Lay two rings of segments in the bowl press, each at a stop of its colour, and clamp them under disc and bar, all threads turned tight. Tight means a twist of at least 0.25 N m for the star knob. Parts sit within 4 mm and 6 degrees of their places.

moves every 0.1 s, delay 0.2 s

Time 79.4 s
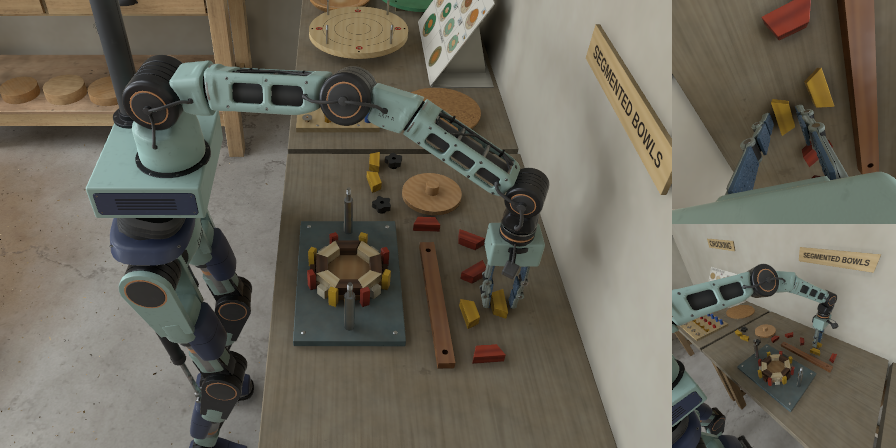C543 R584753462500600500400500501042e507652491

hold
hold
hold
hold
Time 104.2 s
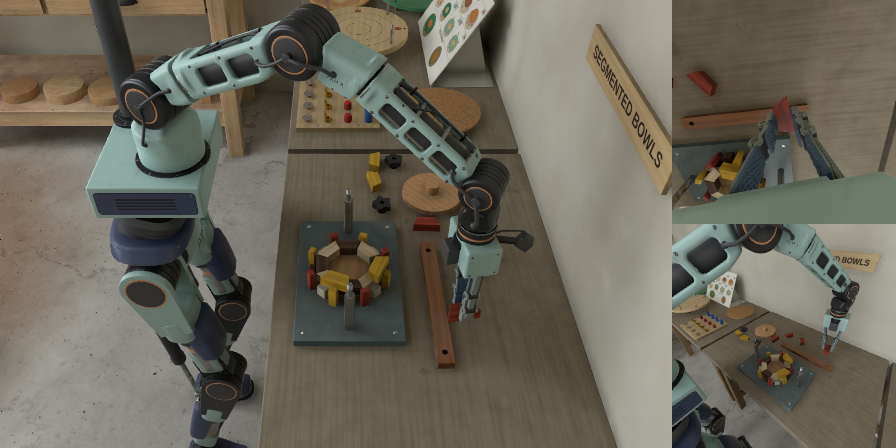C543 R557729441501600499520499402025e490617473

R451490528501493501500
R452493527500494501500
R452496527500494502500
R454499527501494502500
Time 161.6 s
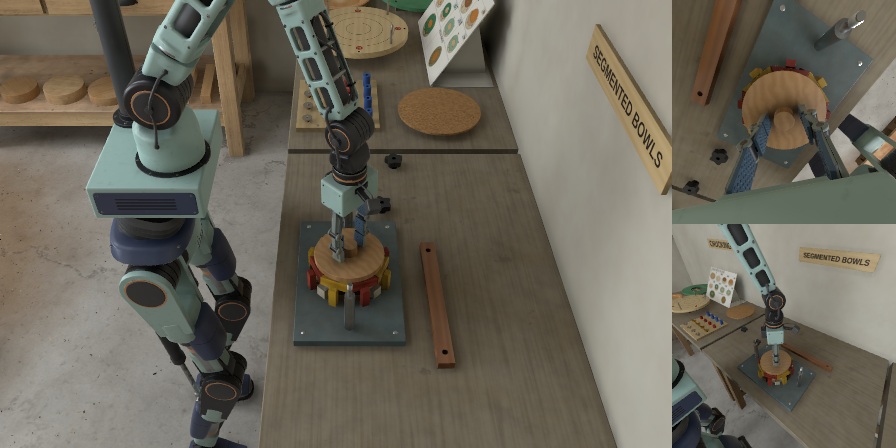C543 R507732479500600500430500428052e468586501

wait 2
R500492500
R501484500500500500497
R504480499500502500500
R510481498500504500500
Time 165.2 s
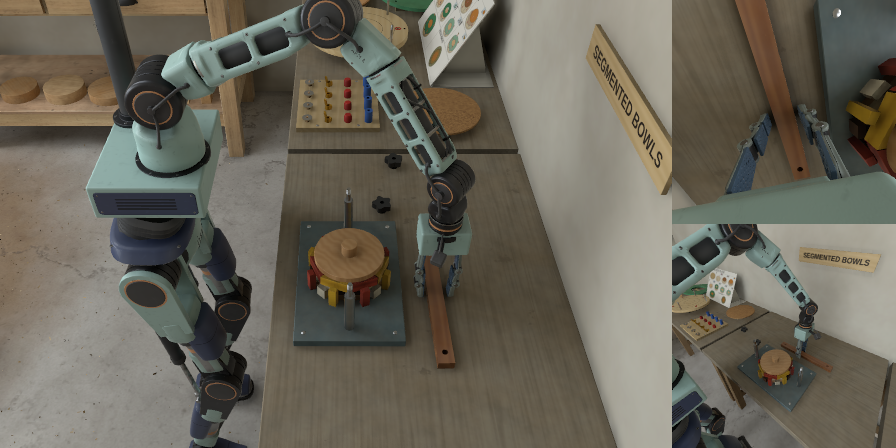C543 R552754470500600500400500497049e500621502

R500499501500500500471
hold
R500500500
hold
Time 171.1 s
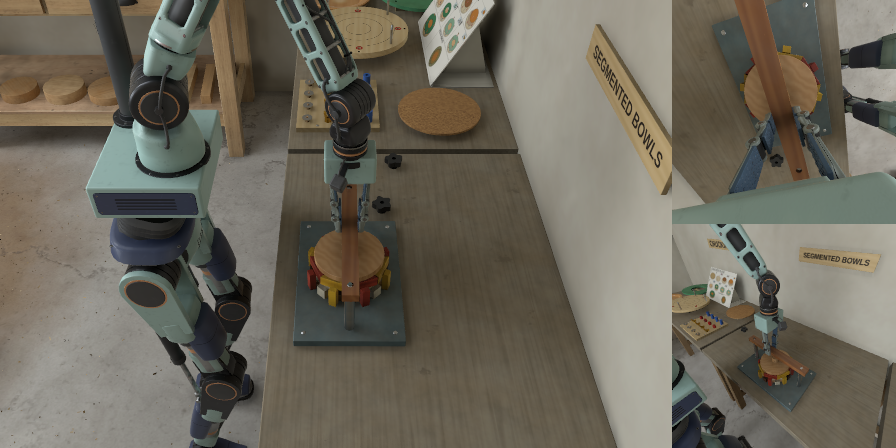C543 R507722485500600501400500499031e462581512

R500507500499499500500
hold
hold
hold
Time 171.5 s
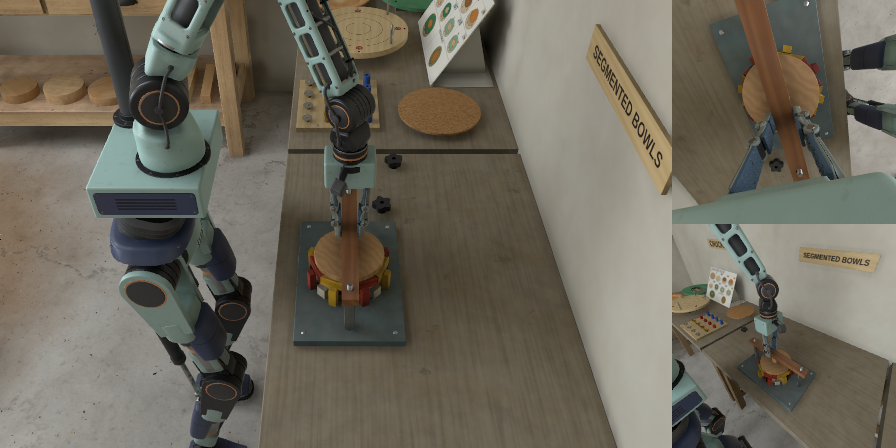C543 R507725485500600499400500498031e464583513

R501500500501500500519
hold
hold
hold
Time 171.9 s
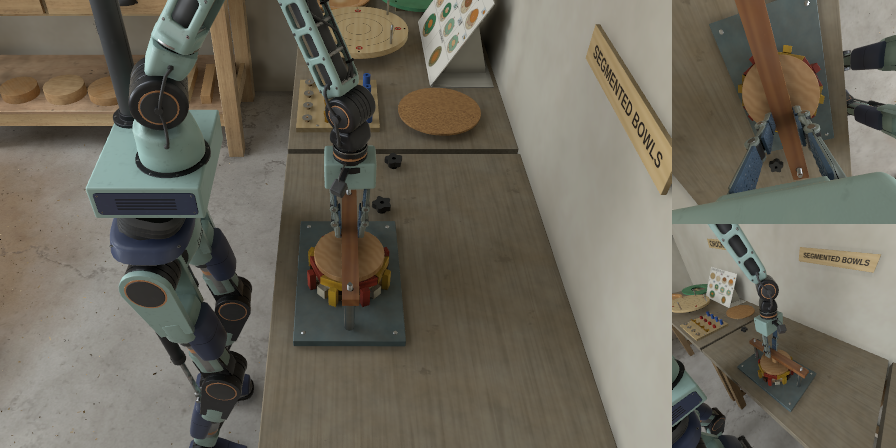C543 R507725485500600499400500498037e464583512

hold
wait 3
R499493500
R500486501500500500510
R505483506500497500500
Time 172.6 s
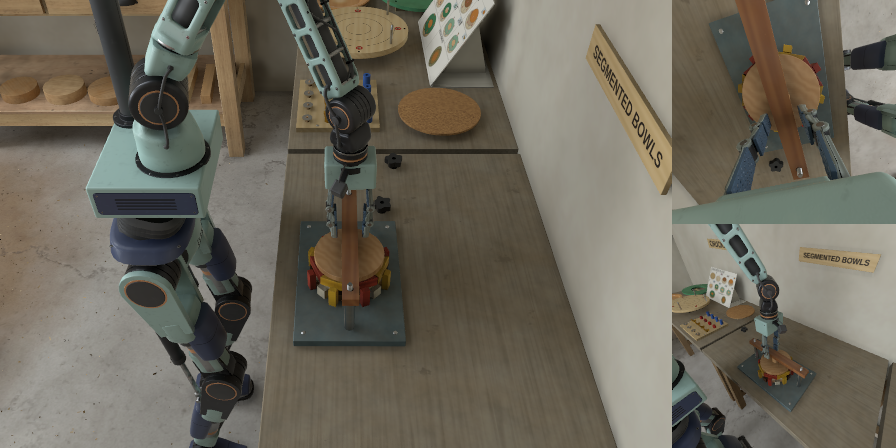C543 R507725485500600500400500498050e464583512

R511485514500493500500
R517490525500480500500
R521494535500466500500
R523497540500457500500
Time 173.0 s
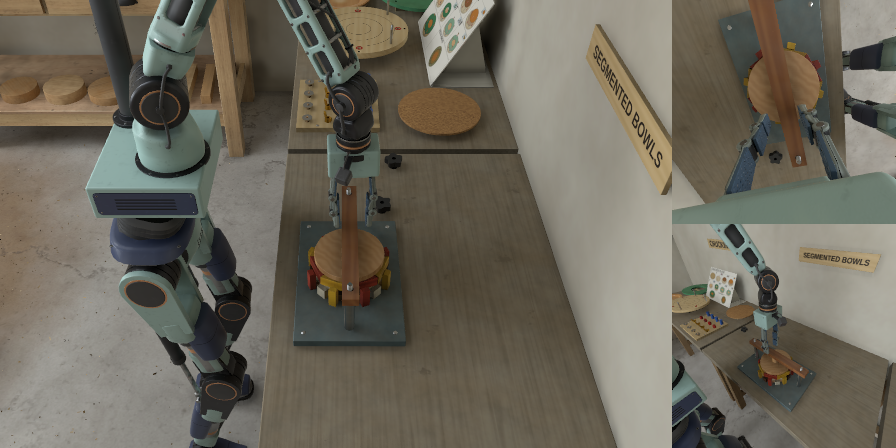C543 R509719488500600500400500493050e460581514

R521500541500452500500
R520502543500449500500
R519502542500451499500
R518503544500450499500
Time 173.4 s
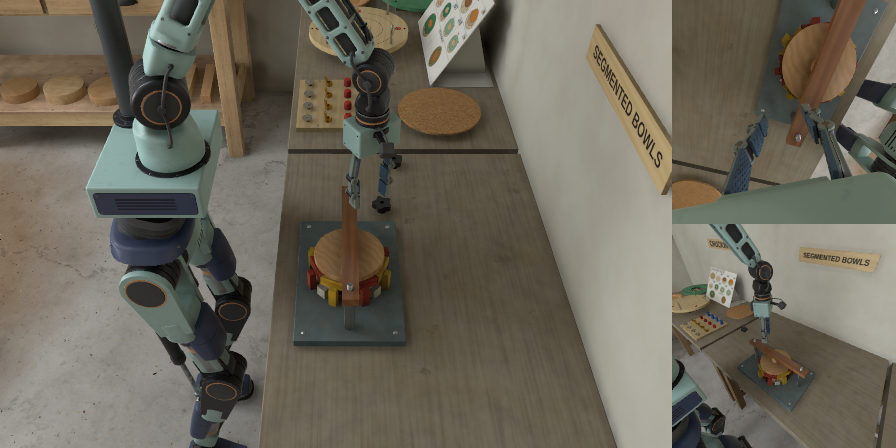C543 R518717504500600500422500437060e461582517

R517504543500451500500
R516505544500449500500
R515505543501450500500
R514506543501450500500
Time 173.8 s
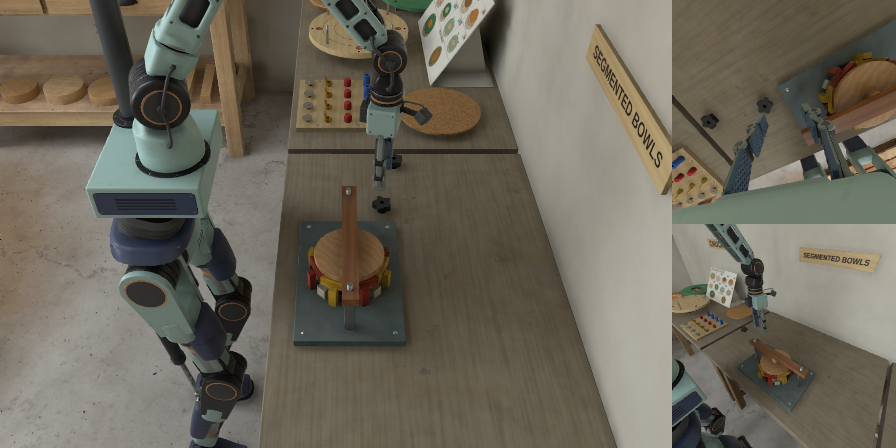C543 R526719523500600499487499401060e466585520

R513507543500450499500
R512508544500450499500
R511509545501450500500
R510511544501450500500
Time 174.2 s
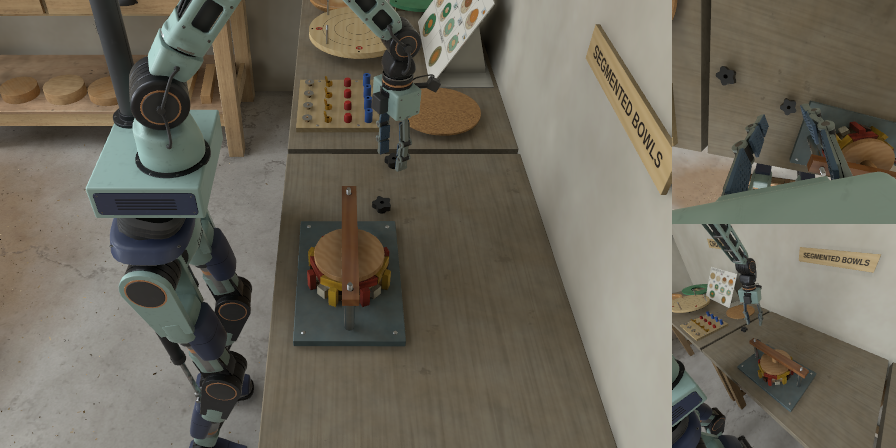C543 R532721542500600499559500419060e472590522

R509512543500450499500
R507515542500451499500
R506519539500454499500
R503525533501463500500
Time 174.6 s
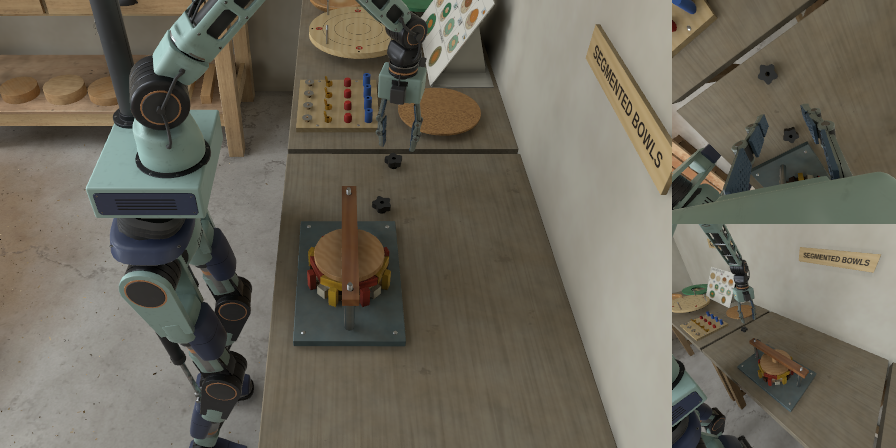C543 R536726561500600500598500483060e480598526

R501530525501473500500
R500528514501485499500
R500522505
R500513500
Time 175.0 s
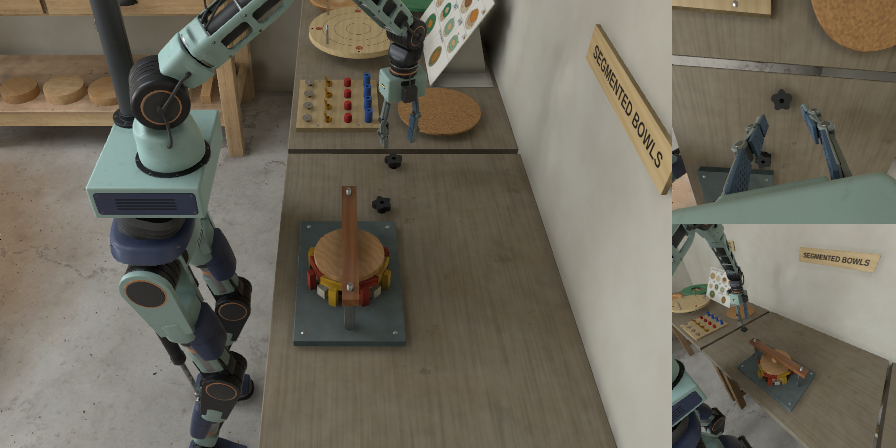C543 R537737576499600500592501539060e489609531

R500507499500500500500
hold
R500501500
hold
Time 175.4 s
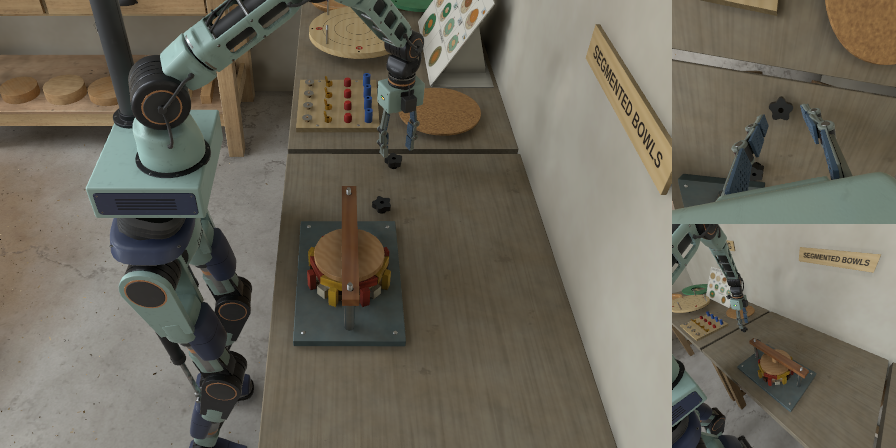C543 R537743577500600500590500543060e491613533

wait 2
R499504500
R497509501
R497514501
R498516501
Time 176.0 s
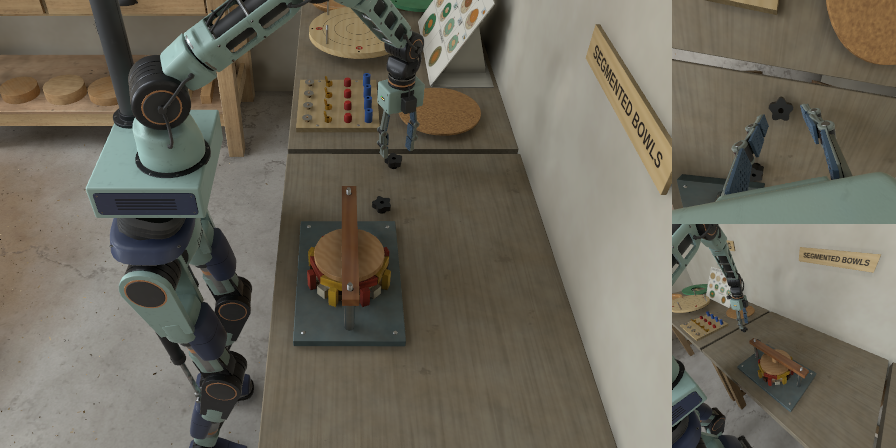C543 R537744577500600500590500543060e491613533

R500515500
R500512500
R500507500
R500504500
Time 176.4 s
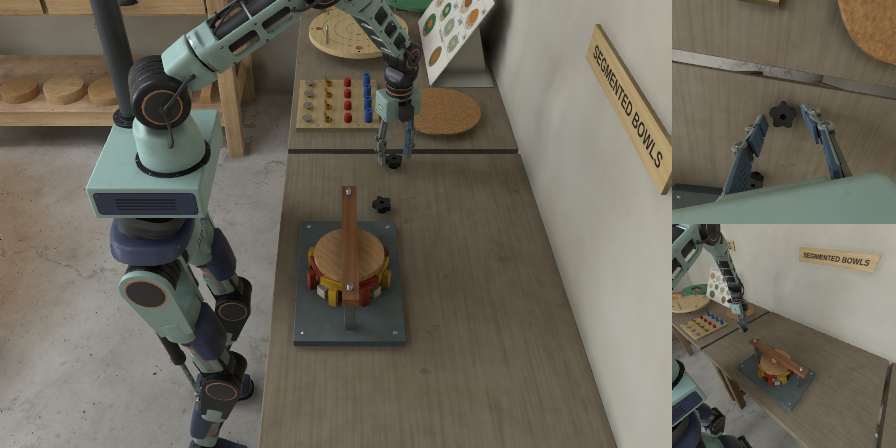C543 R536751577500600500590500543060e493617534

hold
hold
R500500500500500500471
hold
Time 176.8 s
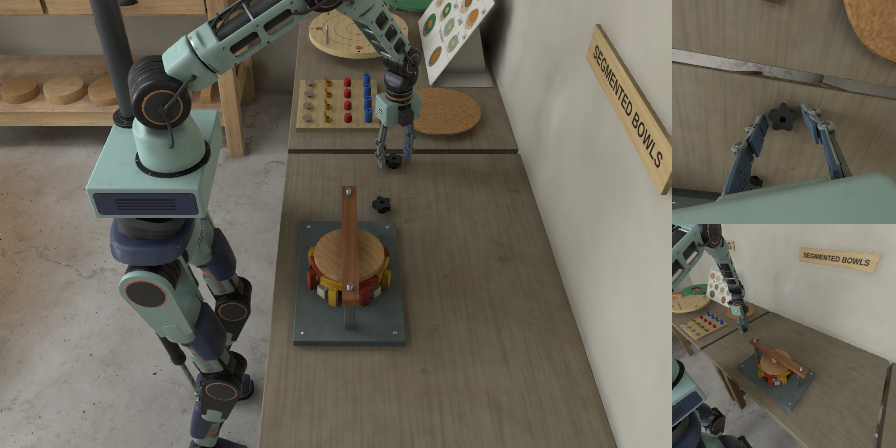C543 R536753577500600500590500543060e493618535

hold
hold
hold
hold
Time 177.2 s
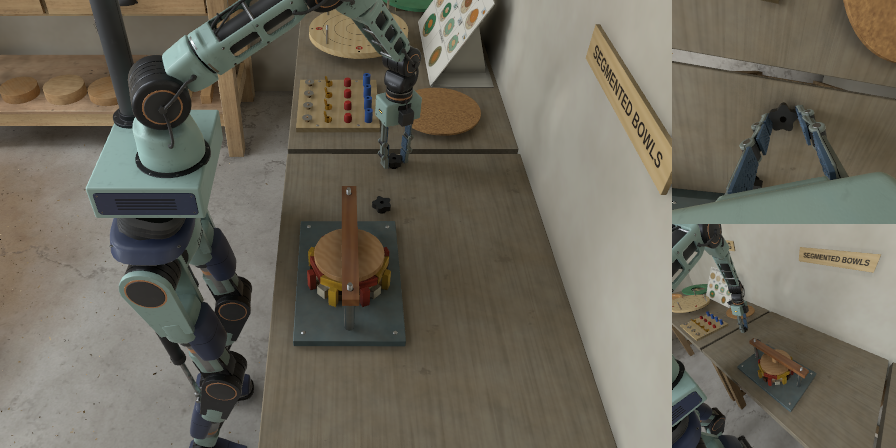C543 R536753577500600500590500543042e493618535

hold
hold
R499492500
R499481500500499500500
R499466498500497500500e488477494
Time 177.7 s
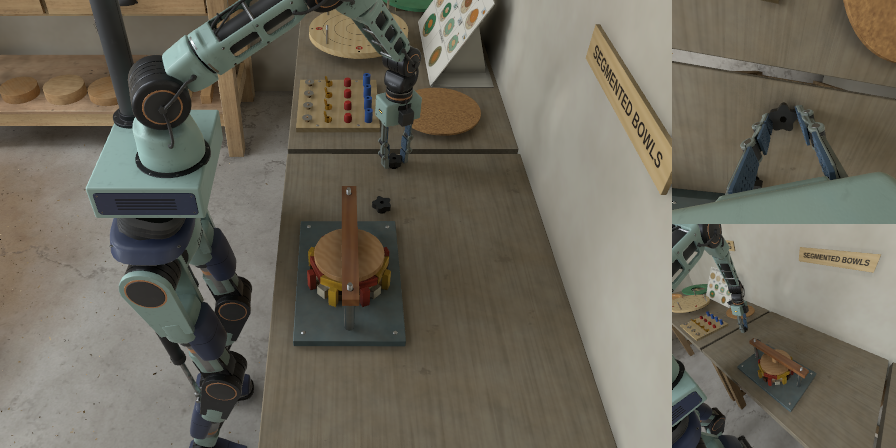C543 R536753577500600500590500543042e493618535

R498455495500494500500
R494449490500490500500
R489449483499487500500
R484455474499486501500
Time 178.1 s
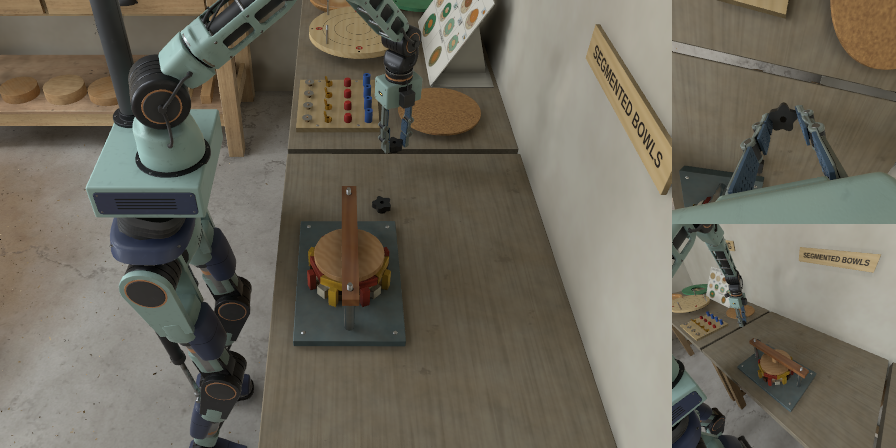C543 R535737576501600500587499549042e489609532

R481460466500486501500
R477468460500486501500
R475475458499486501500
R474480455499486501500
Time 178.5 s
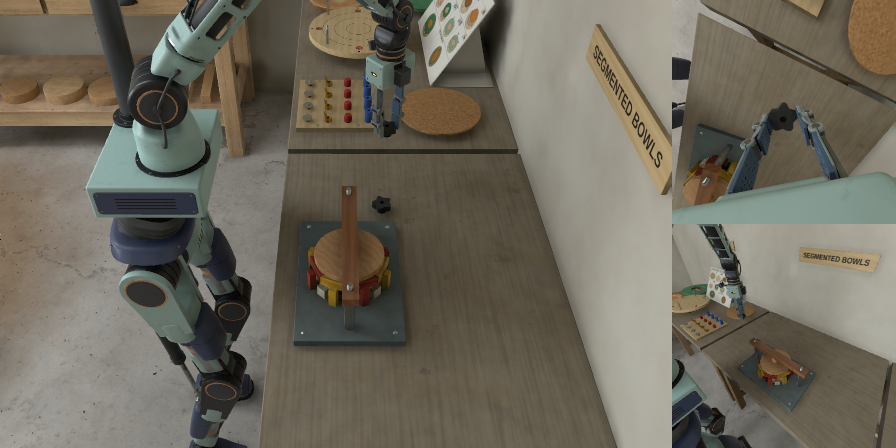C543 R528718564501600501575499566042e478593520

R473483453499486501500
R472487452499486501500
R472490452499486501500
R472494452500486501500
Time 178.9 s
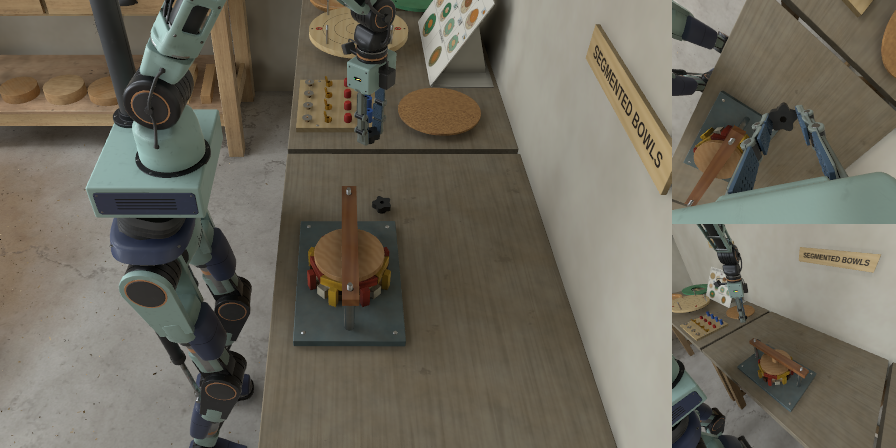C543 R517709544501600500559499580042e463582508

R473497452500486501500
R476502458499489501500
R480508465499493501500
R488513479499496501500
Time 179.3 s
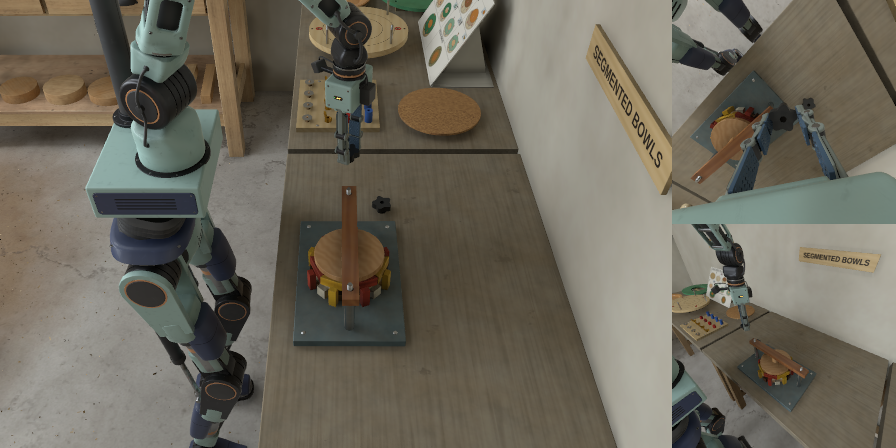C543 R505707523500600501542499591042e448575501

R495516490
R499513497
R500507500
R500502500
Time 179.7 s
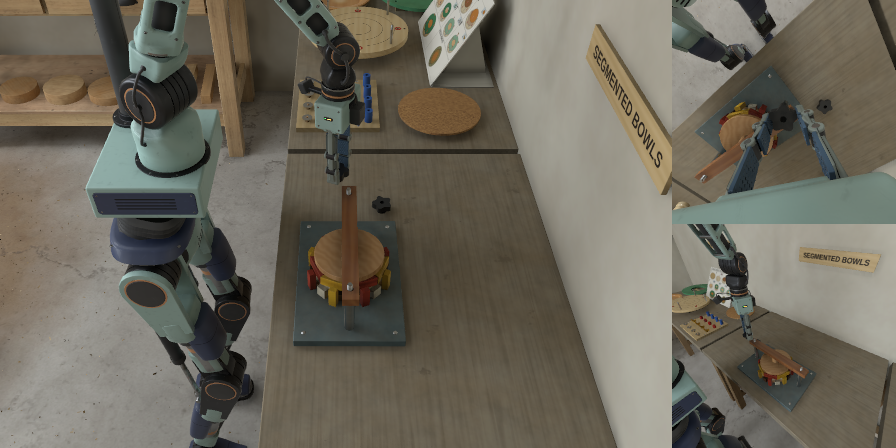C543 R501712515499600500537500593042e446575499

R500501500500500499500
hold
hold
hold
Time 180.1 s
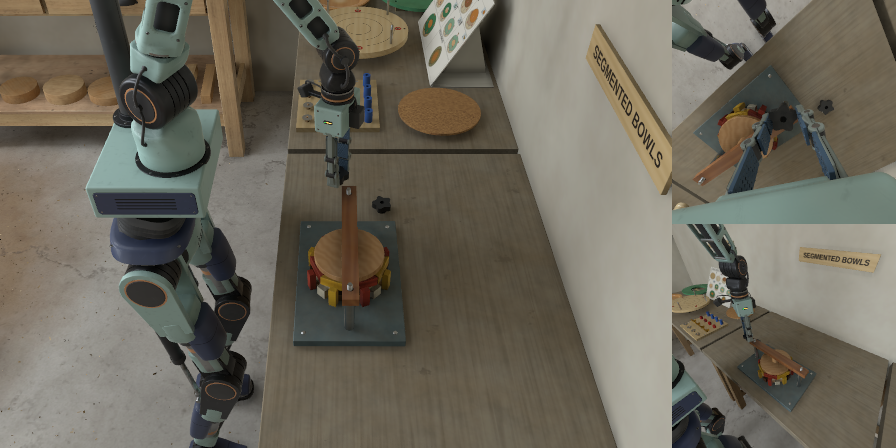C543 R501714515500600500537500593042e448575498

R505500498
R509500496
R511501494
R512502494
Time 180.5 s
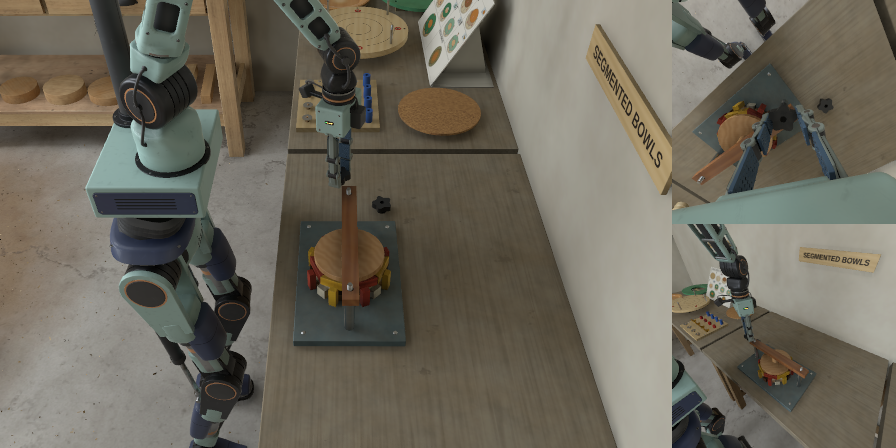C543 R502713515500600500537500593042e448576498

R509505496
R504508498
R502506500
R501504500
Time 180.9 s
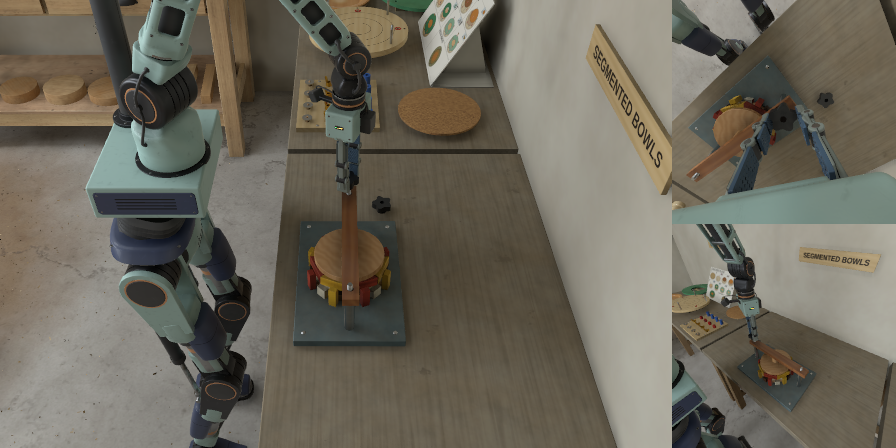C543 R507716512500600500537500593042e453578496

R500502500
hold
hold
R500500500
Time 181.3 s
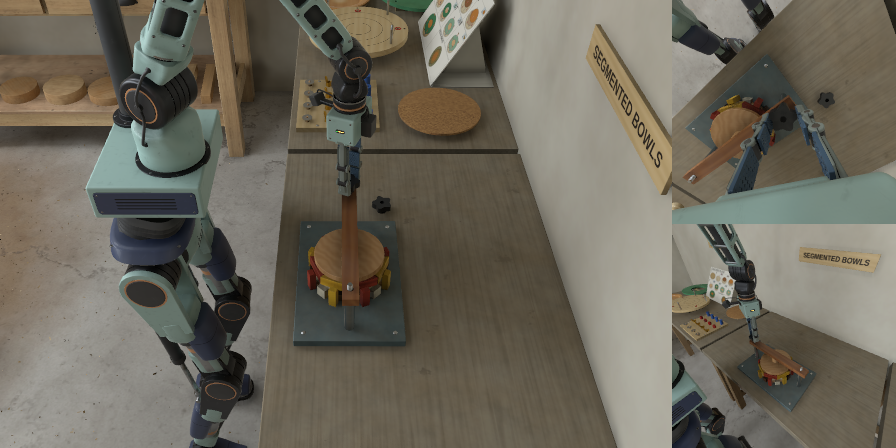C543 R507717513500600500537500593042e454578495

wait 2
R500503500
R500505500500502500500
R501503500500510500500
R500501500500520500500
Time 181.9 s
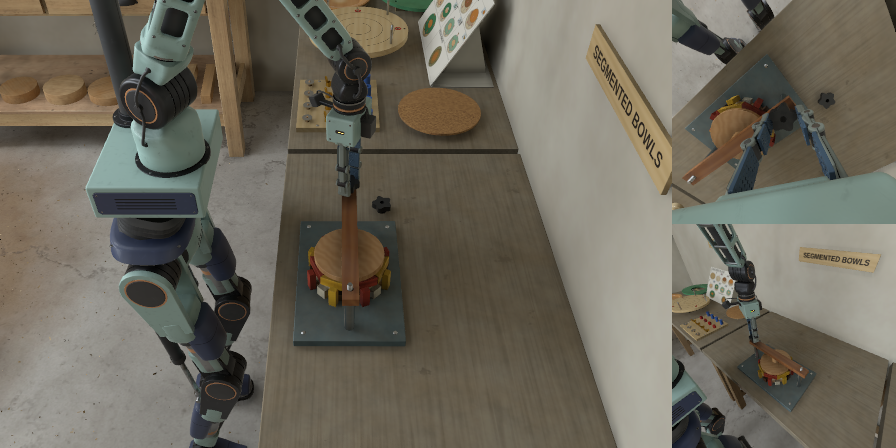C543 R507718513500600500537500593042e454578495

R501501500500533500500
R500501500500544500500
R500501500500552500500
R500501500501555500500
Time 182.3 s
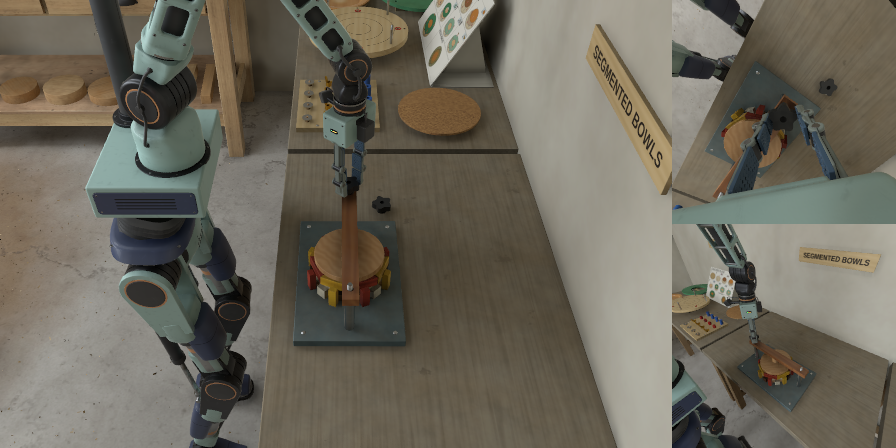C543 R507718512500600500569500572042e455578497

R500501500501557500500
R499501500501557500500
R499501500501558500500
R499501500501558500500
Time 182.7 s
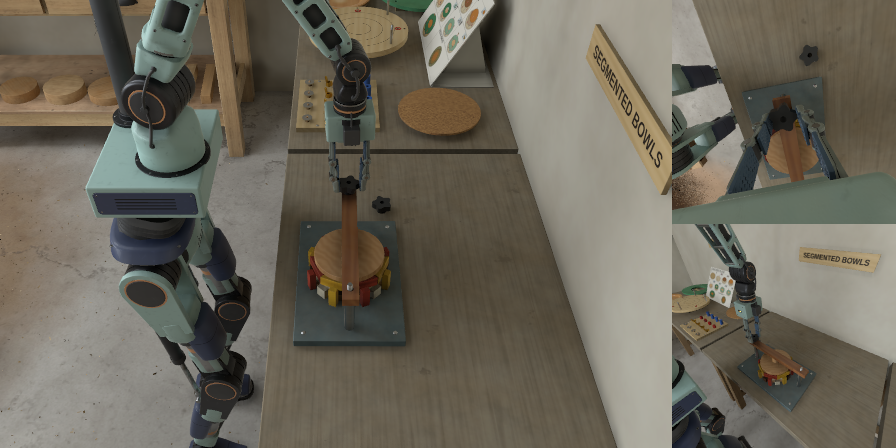C543 R507718512500600500600500498042e455578502

R499501501501558500500
R498501501501558500500
R498501501501557500500
R498501502501557500500
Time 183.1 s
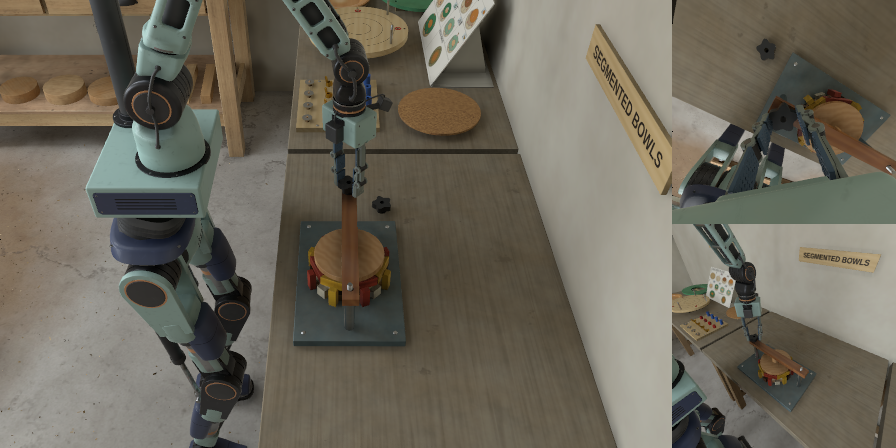C543 R507718512500600500563500423042e454577507

R498501502501558500500
R499501502501559500500
R499501503501558499500
R499502503501557499500
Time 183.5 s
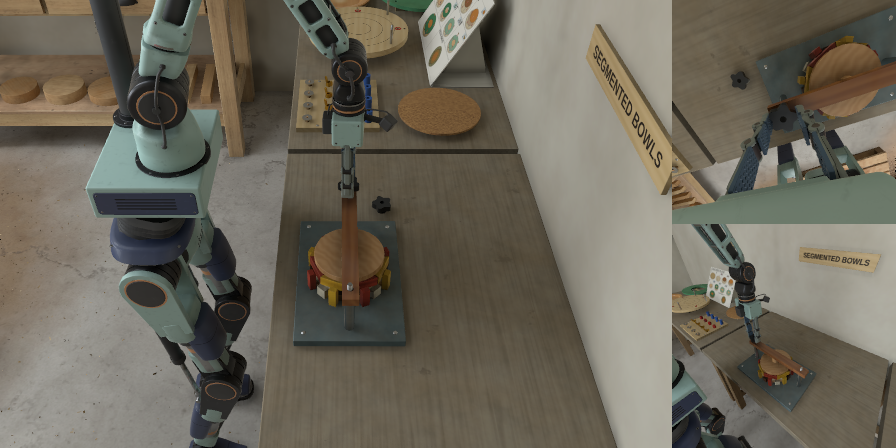C543 R506718512500600499482499402042e454577511

R499502503502558499500
R499502503502558499500
R499502503501557499500
R500502503501558499500
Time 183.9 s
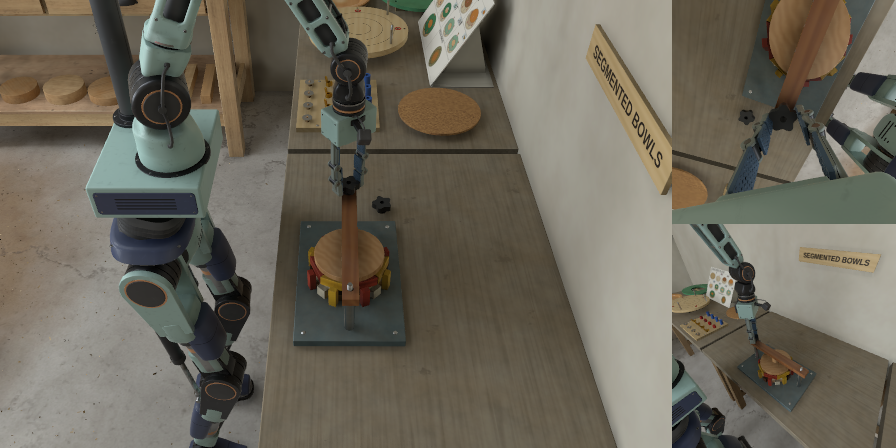C543 R506718512500600499414499449042e454578516

R500502503501558499500
R500502503501556499500
R500502503501553499500
R500502503501548499500e499503515
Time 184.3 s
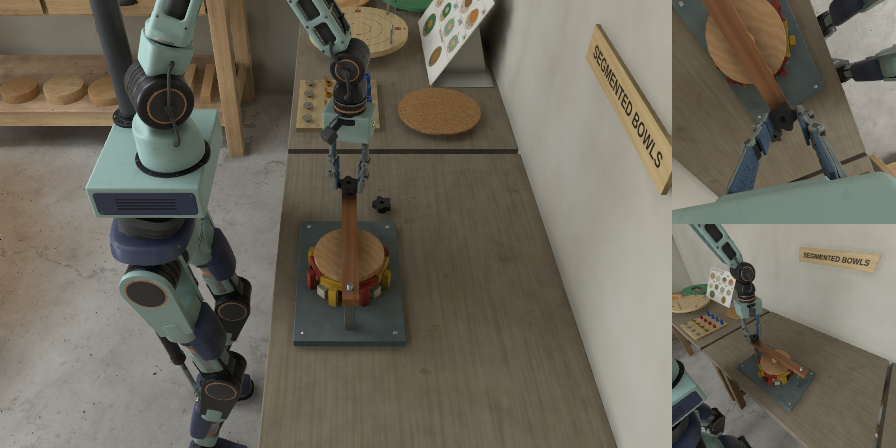C543 R507718512499600499406499533042e454579521

R500502503501538499500
R500502503501528499500
R500502503500514499500
hold
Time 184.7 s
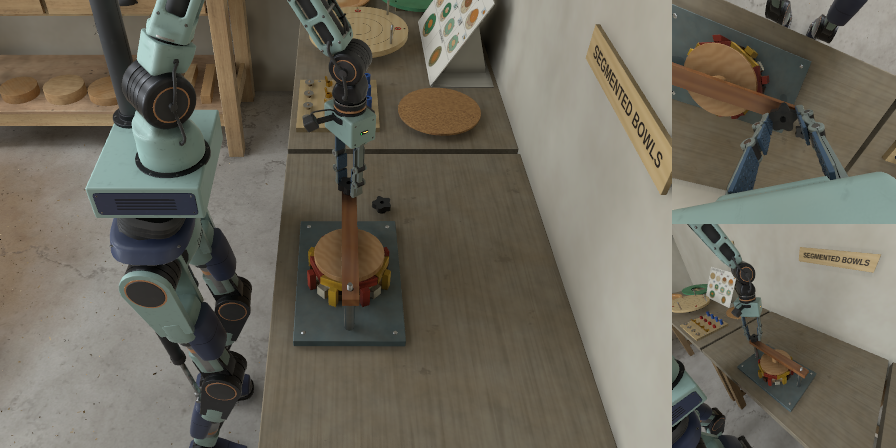C543 R507718512499600500445500584042e454580527

hold
R500502503500499500516
hold
hold
hold
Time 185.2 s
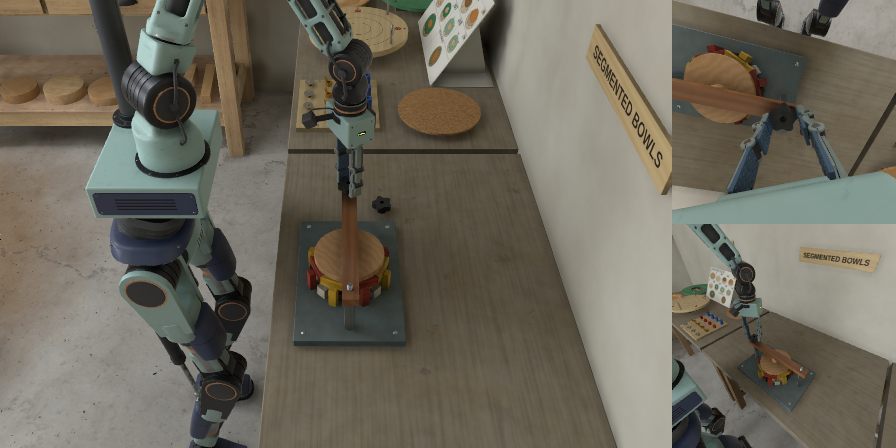C543 R507718512499600500452500588042e454580528

hold
hold
hold
hold
R500500500500498500500
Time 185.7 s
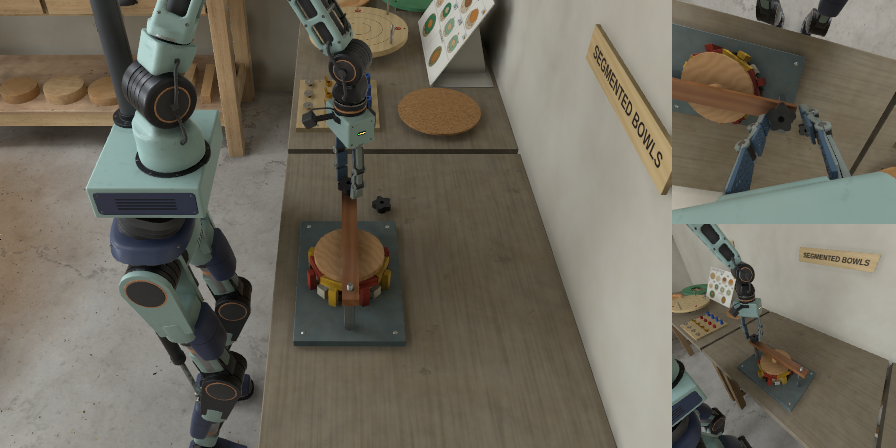C543 R507719513500600500452500588058e454580529

R500499499500489500500
R500498498500478499500
R500498498500465499500
R500499499500454500500
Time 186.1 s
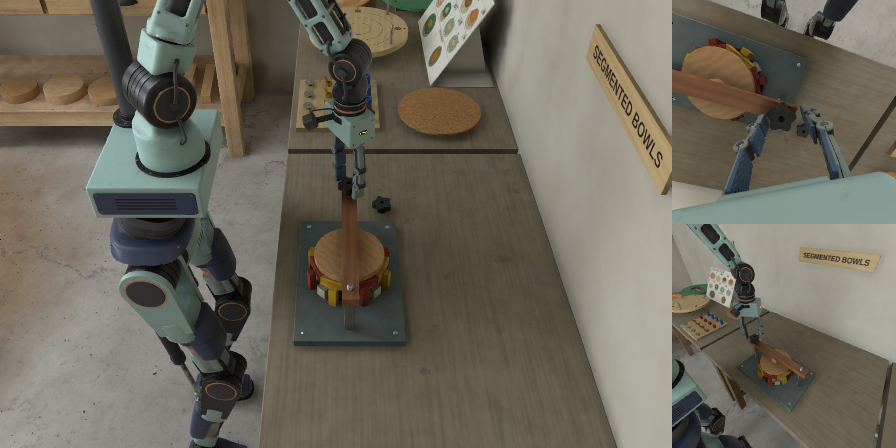C543 R507718513500600500442500582058e454580528

R501500499500447500500
R501500500500444500500
R500500500499443500500
R500500500499442500500
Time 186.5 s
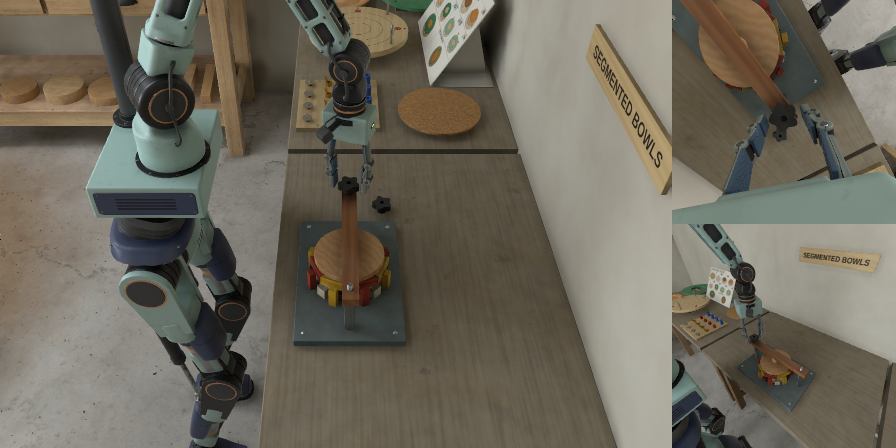C543 R507718512500600500403500525058e453579522

R500500500500442500500
R500500499500444500500
R500500499500444500500
R500500500500444500500
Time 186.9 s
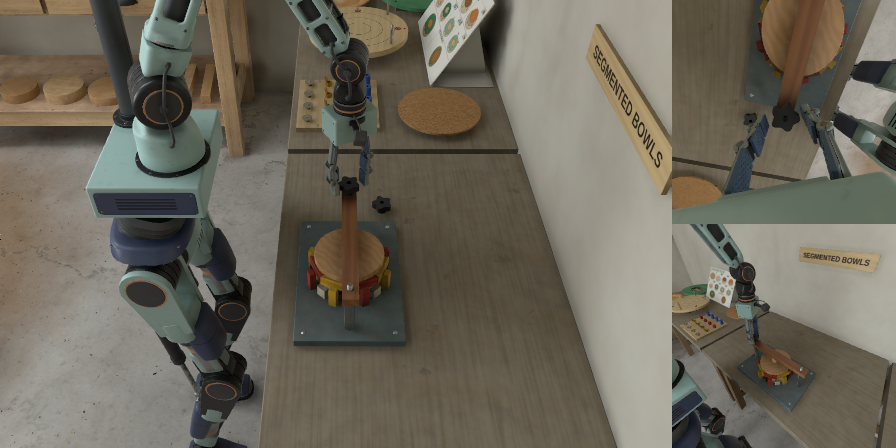C543 R507718512500600500418500442058e454578517

R500500500500443500500
R500500500499443500500
R500500500499443500500
R500500500500442500500
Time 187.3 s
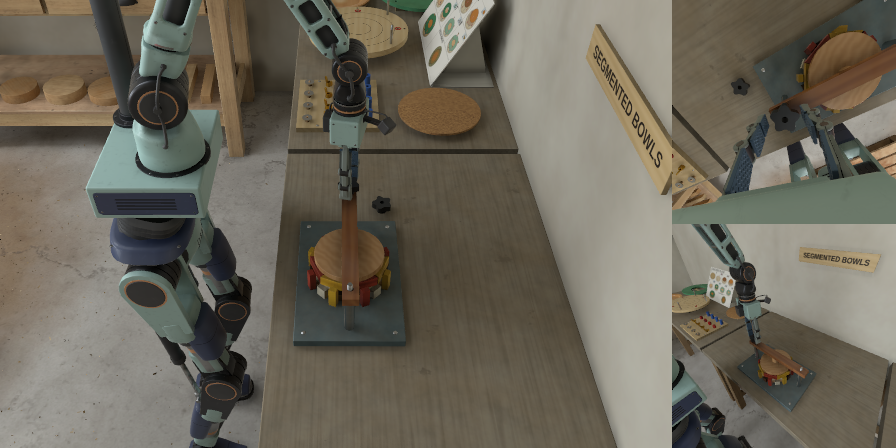C543 R507718512500600500489500401058e454578512

R500500499500443500500
R500500499500442500500
R500500500500443500500
R500500500499443500500
